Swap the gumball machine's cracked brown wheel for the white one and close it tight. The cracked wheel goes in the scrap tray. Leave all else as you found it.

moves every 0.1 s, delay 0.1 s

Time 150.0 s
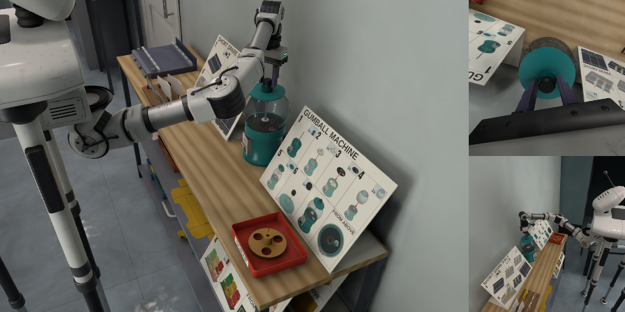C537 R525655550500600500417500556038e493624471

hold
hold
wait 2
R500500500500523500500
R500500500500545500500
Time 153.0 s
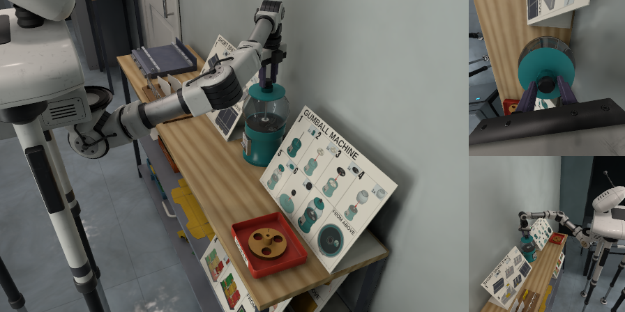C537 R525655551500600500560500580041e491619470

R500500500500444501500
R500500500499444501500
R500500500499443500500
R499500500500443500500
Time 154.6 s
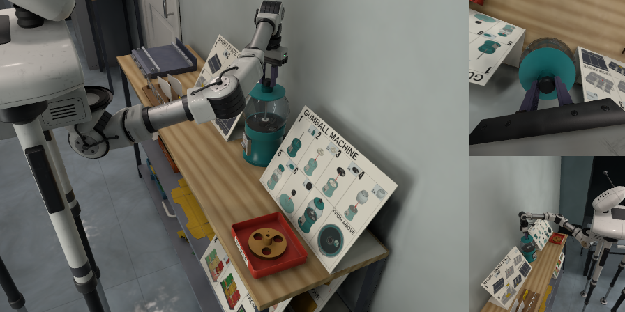C537 R525655550500600500417500556031e493624471

R500500500500523499500
R500500500500543499500
R500500500500554499500
R500500500500557499500
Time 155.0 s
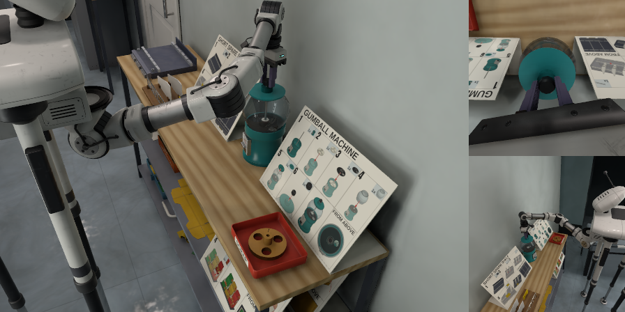C537 R525655550499600500463500593031e492623471

R500500500500557499500
R500500500500557499500
R501500500500557499500
R501500500500557499500
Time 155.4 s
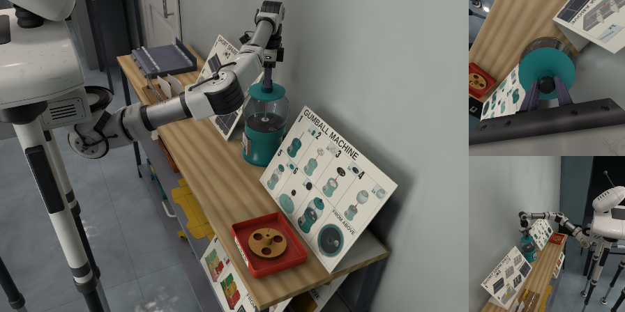C537 R525655550499600500532500595031e491620470

R501500500500557499500
R501500500500557499500
R501500500500557499500e495487499
R501500500499557498500
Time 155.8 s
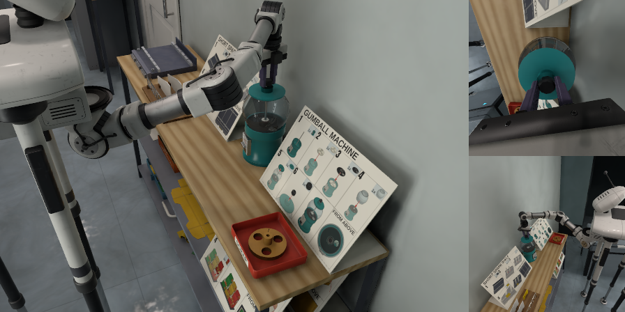C537 R525655550499600500590501543031e490616470

R501500500499557498500
R501500500500553499510
R501500500501535499500
hold
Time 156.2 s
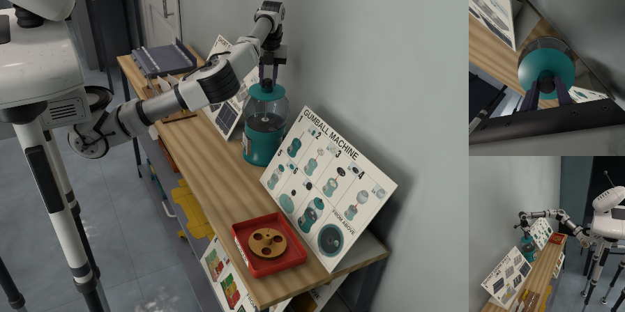C537 R525655550499600500597501475031e488612470

hold
hold
hold
R499499500500496500500
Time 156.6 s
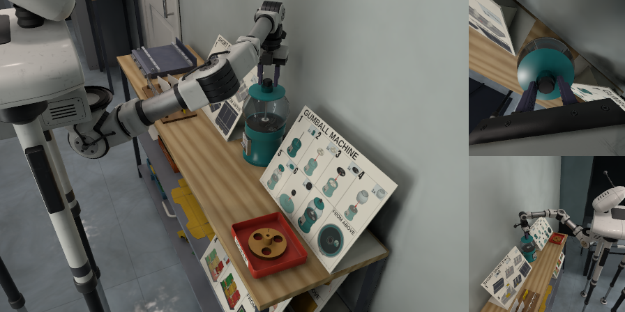C537 R525655550500600500596500473041e488612470

R500500500500478500500
R500500500499457500500
R500501500499446500500
R499500500500443501500
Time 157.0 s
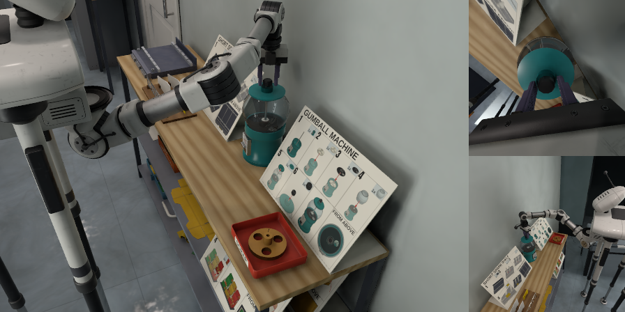C537 R525655550500600500595500532041e489615470

R500500500500443501500
R500500500500443501500
R500501501499443500500
R500500501500443500500
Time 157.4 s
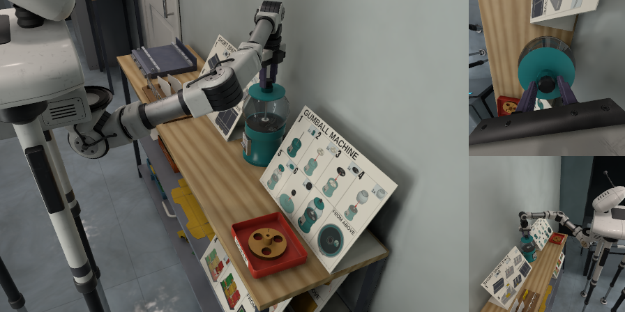C537 R525655550500600500551500586041e491619470

R500500500500443501500
R500500499500444501500
R500500500499444500500
R499500500499443500500
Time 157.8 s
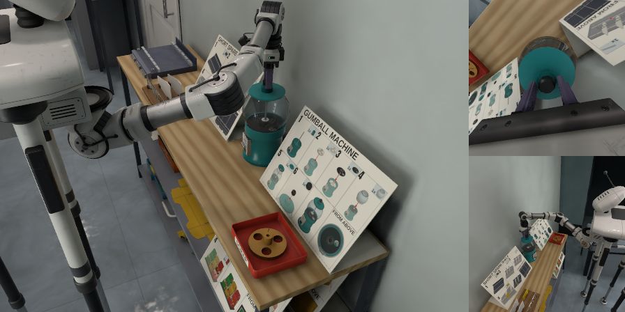C537 R525655550500600500474500597041e492622470

R499500501499443501500
R500500500500447501500
R500500500500465501500
R500501500500486500500
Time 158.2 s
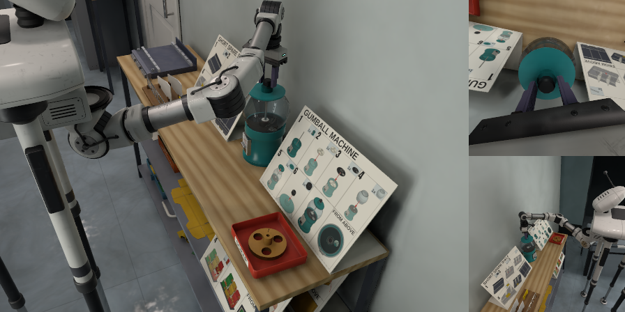C537 R525655550500600500418500558041e493624471

hold
R500500500500500500460
R500500500500500500500
hold
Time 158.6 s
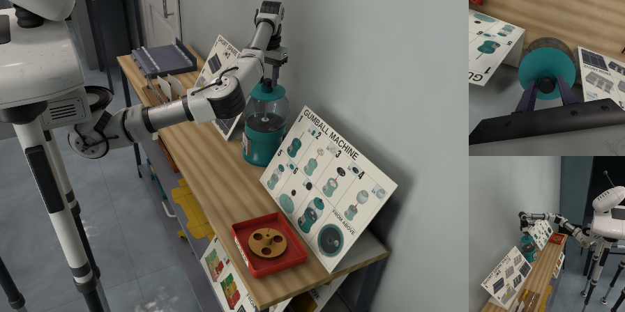C537 R525655550500600500417500556038e493624471

hold
hold
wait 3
R500500500500523500500
R500500500500545499500
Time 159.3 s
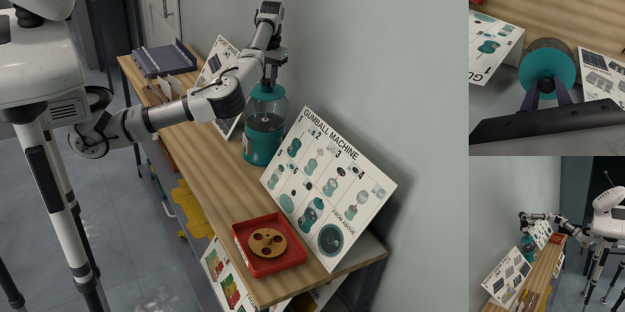C537 R525655550500600500418500558030e493624471

R500500500500556499500
R500500500500556499500
R500500500500557499500
R500500500500557499500
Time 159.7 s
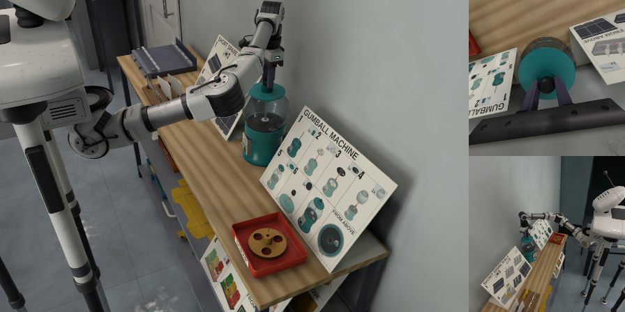C537 R525655550500600500482500598030e492621471

R500500500500557499500
R500500500500557499500
R500500500500557499500
R500500500500557499500
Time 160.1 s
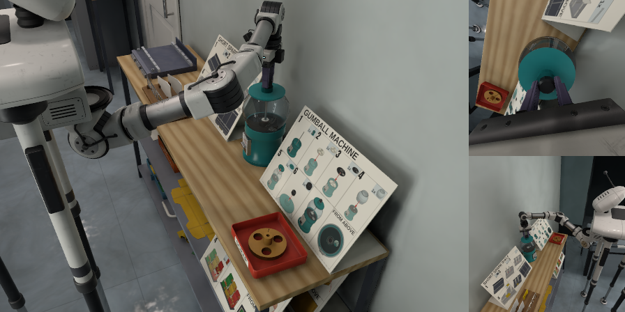C537 R525655550499600500566501575030e491618470

R501500500500557499500
R501500500500557498500
R501499500500557498500e494486499
R501499500500553498510
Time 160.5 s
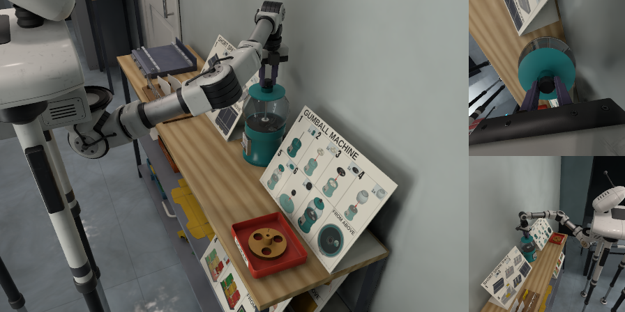C537 R525655550499600500599501514030e489614470

R501499500500535498500
hold
hold
R500500500
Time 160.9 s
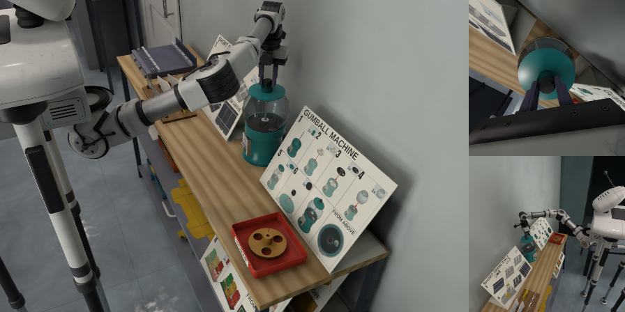C537 R525655550500600500596500473040e488612470

R500501500500500500500
R500500500500496500500
R500500500500478500500
R499500500500457500500
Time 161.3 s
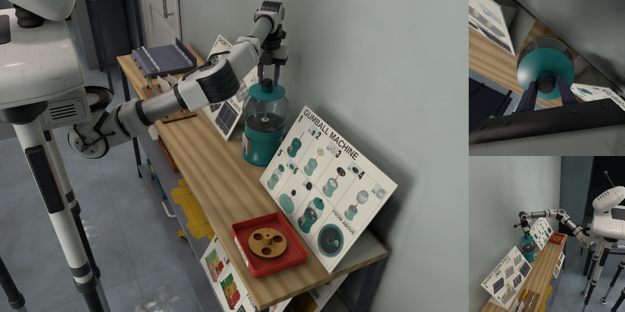C537 R525655550500600500599500485040e488613470

R500501500499446501500
R500500500499443501500
R500500501500443501500
R500500500500443500500
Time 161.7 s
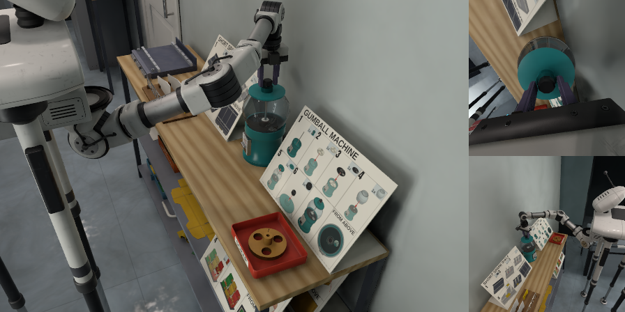C537 R525655550500600500586500551040e490617470

R500501500500443500500
R500500500499443501500
R500500500499444501500
R500500501500444501500
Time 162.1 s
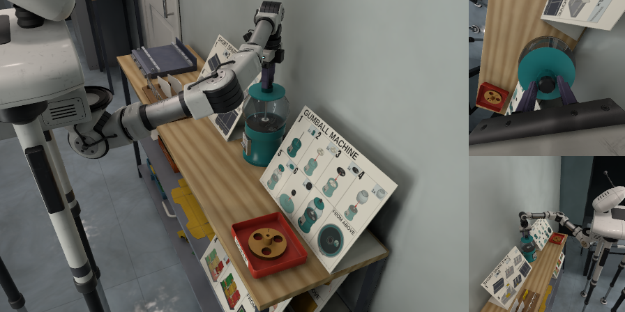C537 R525655550500600500514500599040e491620471

R500500500500443500500
R500500500500443500500
R500500500500443500500
R499500500499447501500
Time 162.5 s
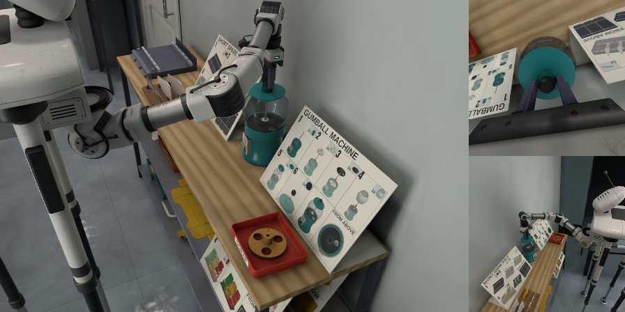C537 R525655550500600500447500585040e492623471

R499501500499465501500
hold
hold
R500499500500500500460
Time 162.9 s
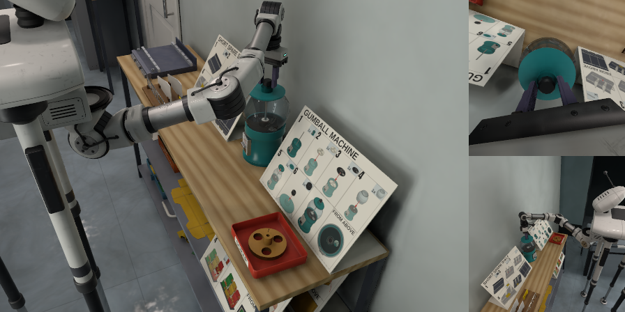C537 R525655550500600500417500556040e493624471

hold
hold
hold
hold
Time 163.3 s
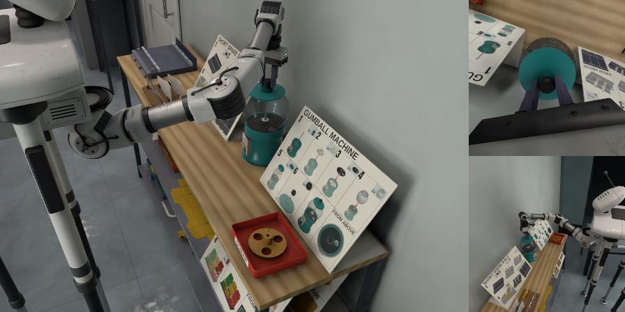C537 R525655550500600500417500556031e493624471

hold
R500500500500504500500
R500500500500523499500
R500500500500543499500
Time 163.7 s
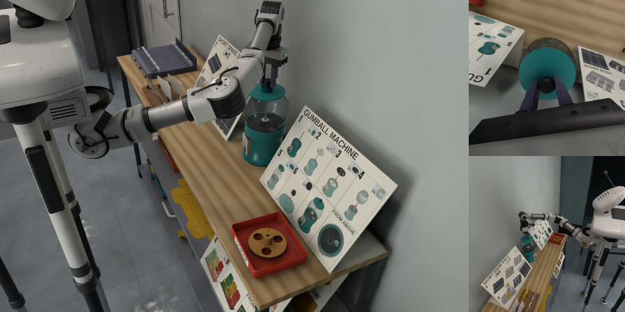C537 R525655550500600500424500566031e493624471

R500500500500554499500
R500500500500556499500
R500500500500557499500
R500500500500557498500
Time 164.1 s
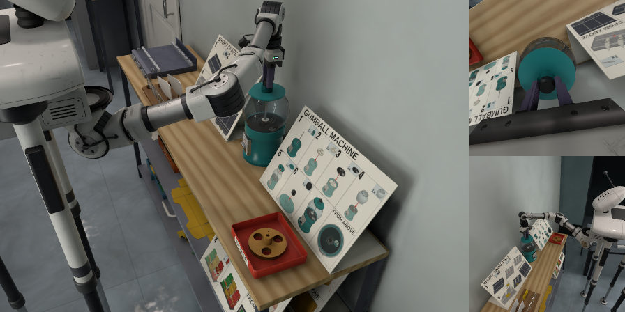C537 R525655550499600500502500600031e492622471

R500500500500557498500
R500500500500557499500
R500500500500557499500
R500500500500557499500
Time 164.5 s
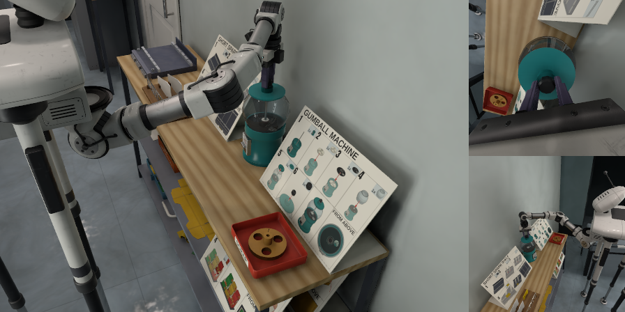C537 R525655550500600500566500575031e491618470

R501500500500557499500
R501500500500557499500
R501500500500557499500
R501500500500553499510e495488499
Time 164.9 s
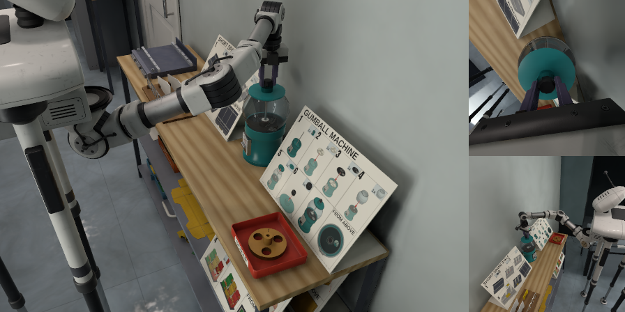C537 R525655550499600500600501504031e489615470

R501500500500535498509
hold
R501500500500502499500
hold
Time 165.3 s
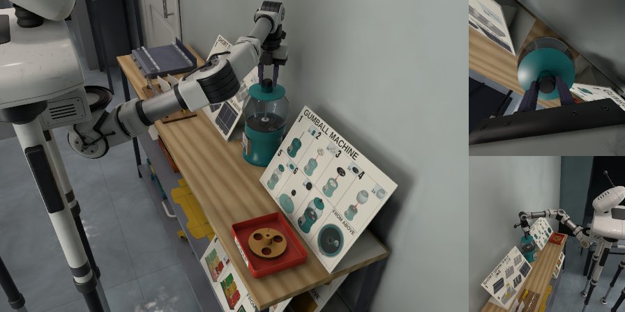C537 R525655550500600500596500473040e488613470

hold
R499500500500496500500
R500500500500478500500
R500500500500458500500
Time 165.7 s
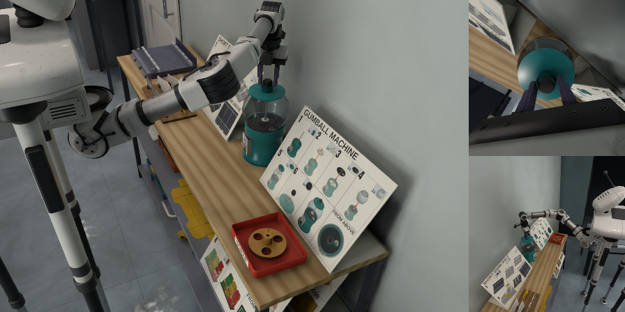C537 R525655550500600500599500485040e489613470

R500500500500446500500
R499500500499443501500
R500500500499443501500
R500500501500443501500
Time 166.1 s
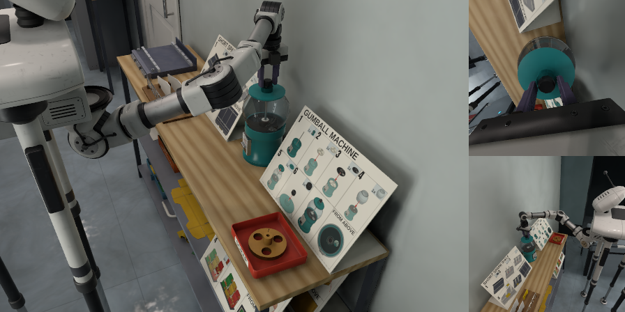C537 R525655550500600500581500559040e490617470

R500501500500443500500
R500500500500443500500
R500500500500443501500
R500500500500443501500
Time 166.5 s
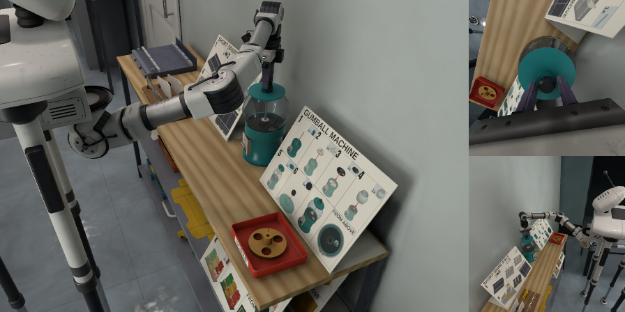C537 R525655550500600500514500599040e492621470

R500501500499443500500
R500500500499444500500
R500500501500444501500
R500500500500447501500
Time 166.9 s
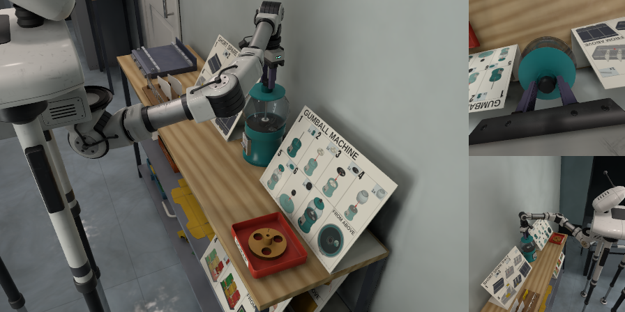C537 R525655550500600500431499573040e492623471

R500501500500465500500
hold
R500499500500498500500
R500499500500500500460
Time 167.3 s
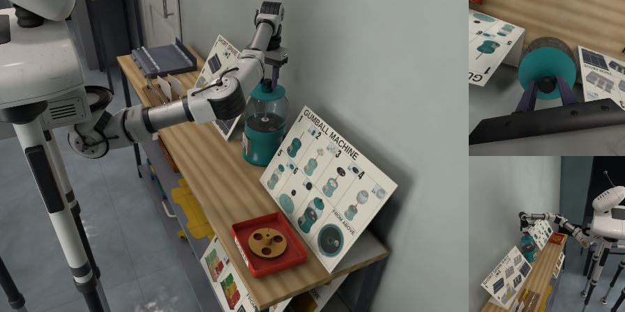C537 R525655550500600500417500556040e493625471

hold
hold
hold
hold
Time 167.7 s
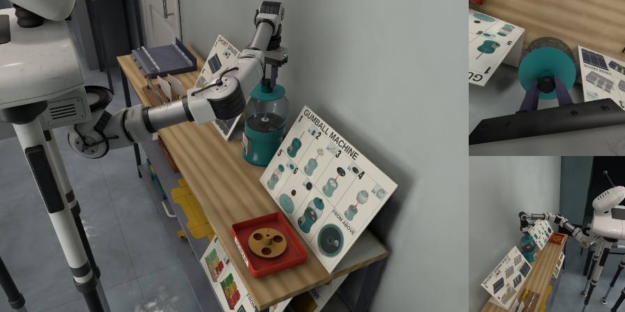C537 R525655550500600500417500556030e493624471

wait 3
R500500500500522500500
R500500500500545500500
R500500500500556499500
R500500500500557499500
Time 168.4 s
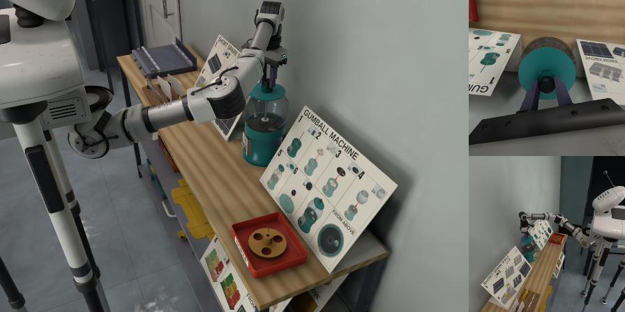C537 R525655550500600500454500589030e492623471

R500500500500557499500
R500500500500557499500
R500500500500557499500
R500500500500557499500
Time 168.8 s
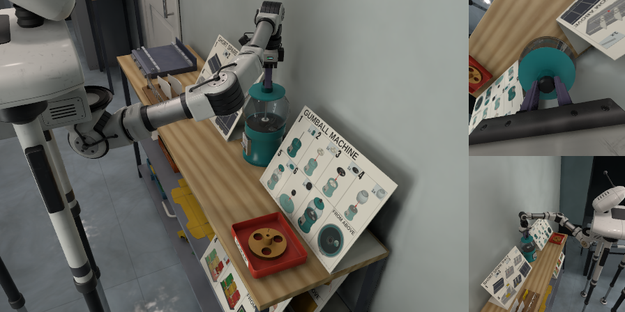C537 R525655550500600500532500595030e491620470

R500500500500557499500
R500500500500556499500
R500500500500549499500
R500500500500542499500
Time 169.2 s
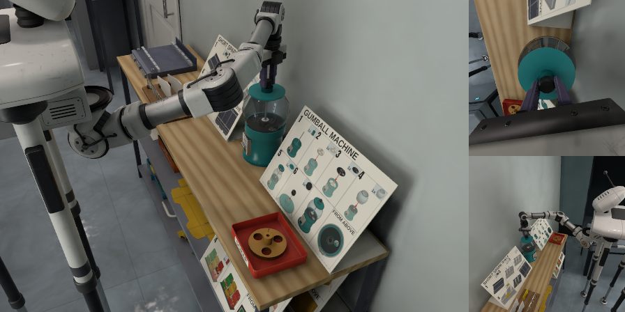C537 R525655550499600500585501553030e490617470

R500500500500539499500
R501500500500539499500
R501500500500538499500
R501500500500536499500e496490500
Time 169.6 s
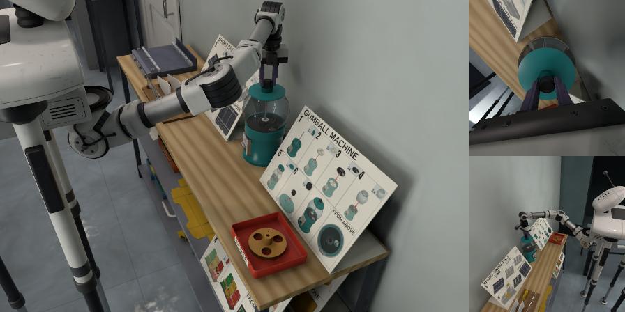C537 R525655550499600500600501501030e489615470

R501500500500524499500
R501500500500511499500
hold
hold
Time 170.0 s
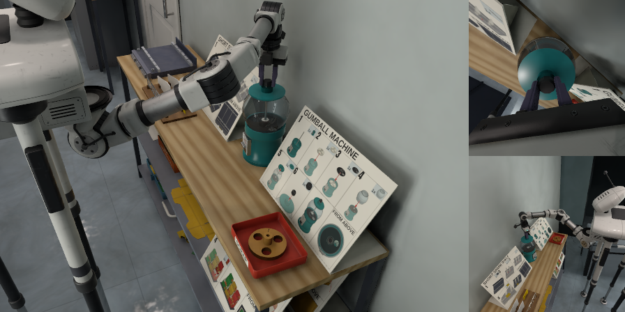C537 R525655550499600500597501475030e488613470

R501500500500502499540
hold
hold
hold
hold
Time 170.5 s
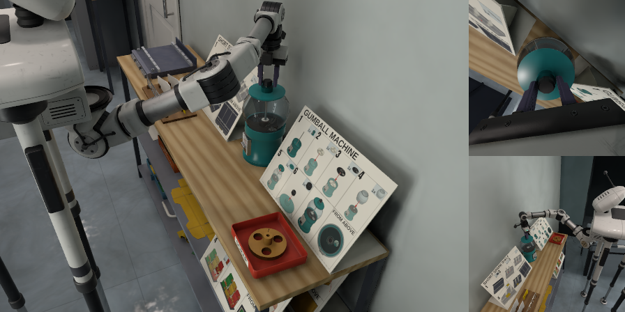C537 R525655550500600500596500474053e488613470

hold
R499499500
R500493500
R500485500
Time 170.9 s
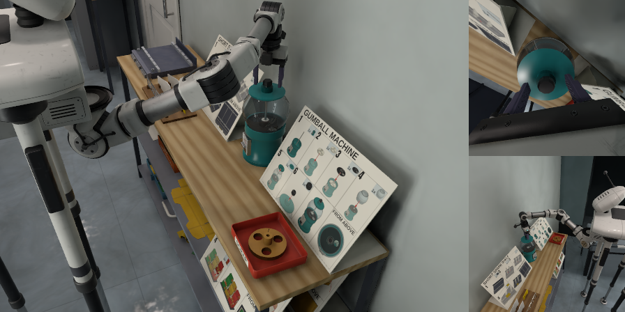C537 R525655550500600500596500473070e488612470

R498473499
R494464496
R483464489
R472472481e496493478
